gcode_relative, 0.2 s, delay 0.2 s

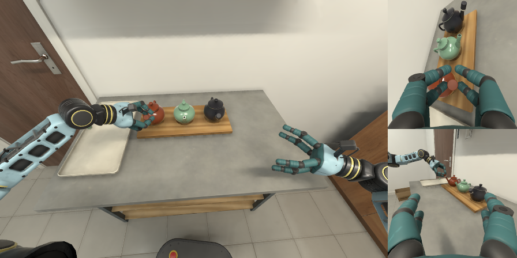R 407 -235 165, 39 92 -8, 92 -38 8, 112, tips 19 -66 131, 19 66 131, -19 66 131, -19 -66 131. L 524 220 144, 62 -52 -58, -77 -27 -58, 5, tips 19 12 129, 19 -9 128, -19 -16 131, -19 17 130. Base. Camera 130 7 530, 67 6 -74, 9 -100 0

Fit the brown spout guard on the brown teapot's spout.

T2 G91 G1 X-0.2 Y0.1 Z-0.5 A0.3 B0.2 C0.0 S4.6
